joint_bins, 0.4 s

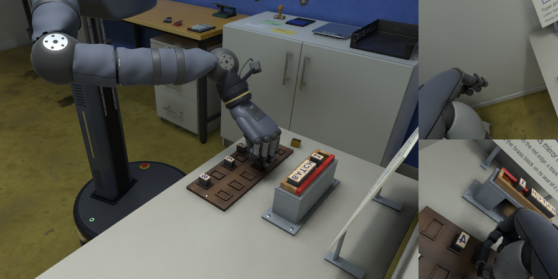R joints 47 47 -63 92 28 -66 66, 604 -288 32, 0 0 -100, 95 -30 0, 10, tips 15 28 124, 16 63 126, 7 43 74, -10 40 66, -21 39 59. L joints 88 18 -72 102 54 -101 75, 545 4 315, 0 0 -100, -100 0 0, 96, tips 15 12 123, 21 -106 124, 4 -106 125, -13 -107 122, -28 -104 102. Torso joints 722. Base. Camera 748 -896 481, -34 77 -54, 91 40 0

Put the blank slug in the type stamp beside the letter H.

142 131 136 132 143 113 115 0 129 137 125 129 120 125 128 128 126 128 128 126 128 128 126 128 128 128 128 128 128 128 255 128 128 128 128 128 128 128 128 128 128 128 128 128 128 128 128 128 128 128
